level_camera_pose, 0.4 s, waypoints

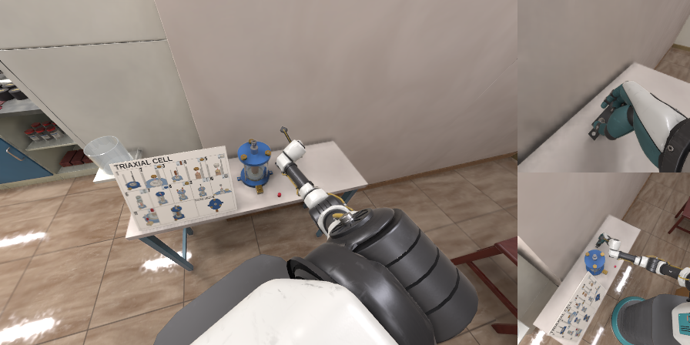R 160 644 694, -35 81 46, 80 0 60, 18, tips 15 23 124, 15 70 126, 6 43 74, -10 41 66, -22 39 59. Base. Head -35 50. Camera 714, 0 77 64, 100 0 0
R540661423465581546580500560018t500500500i500500500m500500500r500500500l500500500 B500500500 E500500

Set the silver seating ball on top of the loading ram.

R540671424465581547580500560018t500501500
